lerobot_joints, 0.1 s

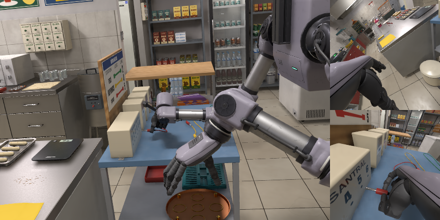R joints 19 9 77 -29 -80 110, 560 -453 40, 44 -3 -90, -20 -98 -6, 2, tips 17 33 108, 22 55 110, 5 45 62, -12 43 56, -28 40 51. L joints 3 52 129 -139 84 -150, 413 289 186, 0 0 -100, -100 0 0, 96, tips 15 12 123, 26 -105 124, 5 -106 125, -16 -106 122, -40 -102 103. Torso joints 527. Base. Camera 445 977 596, 3 -95 -30, -100 0 -9
{"right_j1.pos": 18.8, "right_j2.pos": 8.9, "right_j3.pos": 76.6, "right_j4.pos": -29.4, "right_j5.pos": -79.9, "right_j6.pos": 110.4, "right_grip.pos": 2, "right_thumb_x.pos": 17.2, "right_thumb_y.pos": 33.3, "right_thumb_z.pos": 108.0, "right_index_x.pos": 21.6, "right_index_y.pos": 55.3, "right_index_z.pos": 110.3, "right_middle_x.pos": 5.0, "right_middle_y.pos": 44.9, "right_middle_z.pos": 62.0, "right_ring_x.pos": -11.8, "right_ring_y.pos": 43.2, "right_ring_z.pos": 55.8, "right_little_x.pos": -27.8, "right_little_y.pos": 40.4, "right_little_z.pos": 50.9, "left_j1.pos": 3.0, "left_j2.pos": 52.2, "left_j3.pos": 129.4, "left_j4.pos": -138.7, "left_j5.pos": 83.7, "left_j6.pos": -149.7, "left_grip.pos": 100, "left_thumb_x.pos": 15.0, "left_thumb_y.pos": 12.0, "left_thumb_z.pos": 123.1, "left_index_x.pos": 25.9, "left_index_y.pos": -105.4, "left_index_z.pos": 124.4, "left_middle_x.pos": 5.0, "left_middle_y.pos": -106.2, "left_middle_z.pos": 125.3, "left_ring_x.pos": -16.1, "left_ring_y.pos": -106.3, "left_ring_z.pos": 121.7, "left_little_x.pos": -39.7, "left_little_y.pos": -102.0, "left_little_z.pos": 103.2, "t1.pos": 527.4, "forward.pos": 0.0, "left.pos": 0.0, "turn_left.pos": 0.0}

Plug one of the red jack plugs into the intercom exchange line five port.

{"right_j1.pos": 20.9, "right_j2.pos": 9.0, "right_j3.pos": 74.1, "right_j4.pos": -29.1, "right_j5.pos": -80.1, "right_j6.pos": 108.2, "right_grip.pos": 0, "right_thumb_x.pos": 20.1, "right_thumb_y.pos": 46.2, "right_thumb_z.pos": 102.6, "right_index_x.pos": 20.5, "right_index_y.pos": 42.6, "right_index_z.pos": 102.2, "right_middle_x.pos": 5.0, "right_middle_y.pos": 44.9, "right_middle_z.pos": 61.9, "right_ring_x.pos": -11.8, "right_ring_y.pos": 43.1, "right_ring_z.pos": 55.8, "right_little_x.pos": -27.8, "right_little_y.pos": 40.4, "right_little_z.pos": 51.0, "left_j1.pos": 3.0, "left_j2.pos": 52.3, "left_j3.pos": 129.4, "left_j4.pos": -138.6, "left_j5.pos": 83.7, "left_j6.pos": -149.7, "left_grip.pos": 100, "left_thumb_x.pos": 15.0, "left_thumb_y.pos": 12.0, "left_thumb_z.pos": 123.1, "left_index_x.pos": 25.9, "left_index_y.pos": -105.4, "left_index_z.pos": 124.4, "left_middle_x.pos": 5.0, "left_middle_y.pos": -106.2, "left_middle_z.pos": 125.3, "left_ring_x.pos": -16.1, "left_ring_y.pos": -106.3, "left_ring_z.pos": 121.7, "left_little_x.pos": -39.7, "left_little_y.pos": -102.0, "left_little_z.pos": 103.2, "t1.pos": 527.4, "forward.pos": 0.0, "left.pos": -0.1, "turn_left.pos": 0.0}
